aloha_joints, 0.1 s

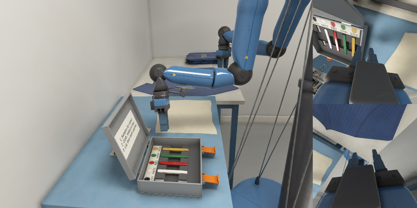R joints -2 8 100 0 -108 2, 480 -201 132, 0 0 -100, 0 -100 0, 45. L joints 48 -2 102 -18 -103 -11, 250 503 86, -26 16 -95, 61 -73 -29, 23. Torso joints 821. Base. Camera -414 1058 579, 72 -56 -41, -64 -77 -7
[0.837, -0.042, 1.785, -0.313, -1.794, -0.188, 0.25, -0.038, 0.140, 1.751, -0.001, -1.892, 0.037, 0.48, 0.821, 0.000, 0.000, 0.000]

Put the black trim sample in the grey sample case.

[0.723, 0.061, 1.649, -0.365, -1.780, -0.081, 0.25, -0.039, 0.141, 1.751, -0.001, -1.892, 0.038, 0.48, 0.821, 0.000, 0.000, 0.000]
